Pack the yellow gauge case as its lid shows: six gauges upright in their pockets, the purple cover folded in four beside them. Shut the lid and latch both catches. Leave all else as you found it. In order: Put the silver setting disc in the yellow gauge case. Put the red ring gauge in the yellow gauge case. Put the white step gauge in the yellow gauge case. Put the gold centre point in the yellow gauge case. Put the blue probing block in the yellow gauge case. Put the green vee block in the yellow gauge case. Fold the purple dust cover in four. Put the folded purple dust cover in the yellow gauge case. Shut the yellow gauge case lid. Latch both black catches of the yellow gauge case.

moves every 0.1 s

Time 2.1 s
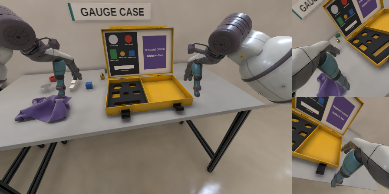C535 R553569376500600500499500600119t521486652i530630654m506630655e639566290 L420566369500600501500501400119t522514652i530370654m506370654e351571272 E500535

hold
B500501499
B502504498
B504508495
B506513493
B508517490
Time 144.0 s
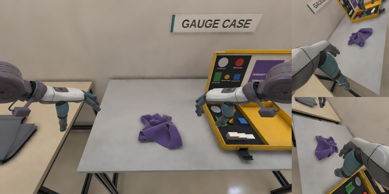C543 R566601333500600500431500573055t522520653i530596654m506596654e670560240 L435601332500600500432500426119t521514652i530370653m506370655e332558238 E500543

hold
hold
hold
hold
hold
R491506509500497500500t500503500i500498500m500498500
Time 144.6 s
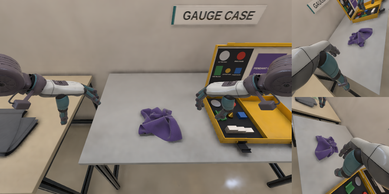C545 R566601333501600500431500573055t522520653i530596654m506596654e670559240 L435601333500600500432500426119t521514652i530370653m506370655e332558239 E500545

R480513518500493500500t500505500i500495500m500495500
R470520528500489501500
R465523534500487501500t500503500i500499500m500499500
R462524536500486501500t500510498i500495499m500498499
R461524535501486500500t500502500i500499500m500499500
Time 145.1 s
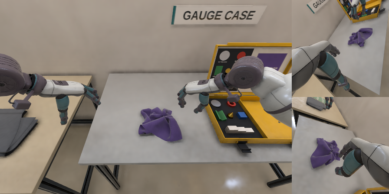C545 R550611348499600500418499557041t522529653i530590654m506591654e658579260 L435601332500600500432500426119t521514652i530370653m506370655e332558239 E500545

R462524534501486500500t500507499i500495500m500497500
R462524534501487501500t500495501i500502501m500500501
R462524535501487501500e463522540
R463523534501487501500
R469520529501489501500
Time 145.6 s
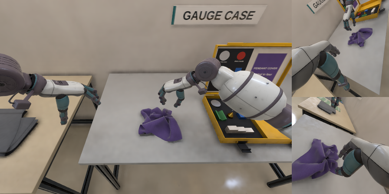C545 R530623365498600500407498536044t522526653i530591655m506591655e639592281 L435601333500600500432500426119t521514652i530370653m506370655e332558239 E500545

R477515521501492501500
R488507511502495500500
R496502503
R501500500501500500500
hold
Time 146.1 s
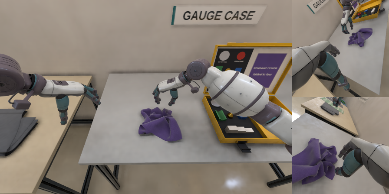C545 R526626370498600501405498530045t522526653i530591655m506591655e632595288 L435601333500600500432500426119t521514652i530370653m506370655e331558239 E500545

R500500500
hold
R500501500t500502500i500498500m500498500
R501506498500496500500
R502513496500492501500
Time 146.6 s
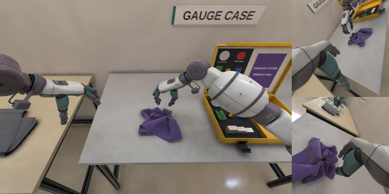C545 R526628369498600501404497527042t522527653i530589655m506589655e632596287 L435601333500600500432500426119t521514652i530370653m506370655e332558239 E500545

R502520494500488501500
R502524493500486501500
R502525493500486501500
R502523494499488501500
R502519497499492500500
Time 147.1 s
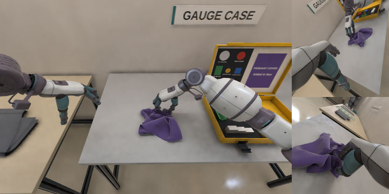C545 R527639366495600500400495506041t522527653i530589655m506589655e630600286 L435601333500600500432500426119t521514652i530370653m506370655e332558239 E500545

R500517498500495500500
R500515499
R500513499
R500511499
R500511500
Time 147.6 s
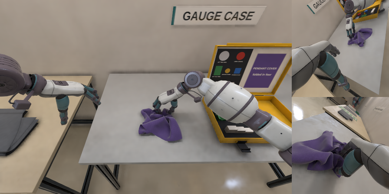C545 R527643367496600501400496503041t521527653i530589655m506589655e629602286 L435601333500600500432501426119t521514652i530370653m506370655e332558239 E500545

hold
hold
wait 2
R500511500t500503500i500496500m500496500
R499511500t500504500i500494500m500495500
R498511500m500495500
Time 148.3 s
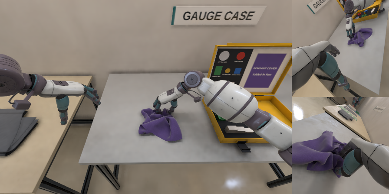C545 R527643367497600501400497503038t521527653i530585655m506585655e629601286 L435601333500600500432500426119t521514652i530370653m506370655e332558239 E500545

R498511500t500505500i500494500m500495500
R498511500t500506500i500494500m500495500
R498511500i500494500m500495500
R498511500t500507500i500494500m500495500
R498511500t501507500i500494500m500495500
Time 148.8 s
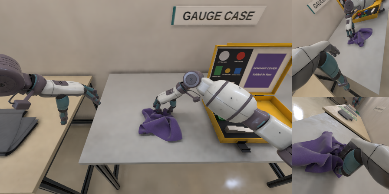C545 R526643367497600501400497503028t521529654i530578655m506577655e628602287 L435601333500600500432500426119t521514652i530370653m506370655e332558239 E500545

R498511500t501508500i500493500m500495500
R498511500t501508500i500493500m500495500
R498511500t501509499i500493499m500495500
R498512500t501509499i500493499m500495500
R498512500t501509499i500493499m500495500
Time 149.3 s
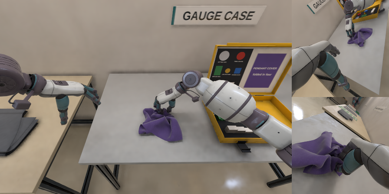C545 R525643367497600501400497503012t521536654i530568655m506569655e628602287 L435601333500600500432501426119t521514652i530370653m506370655e332558239 E500545

R497511500i500495500m500495500
R497511500t501508499i500495500m500495500
R497511500t501508500i500495500m500495500
R497511500m500495500
Rt501508498i500496498m500498499
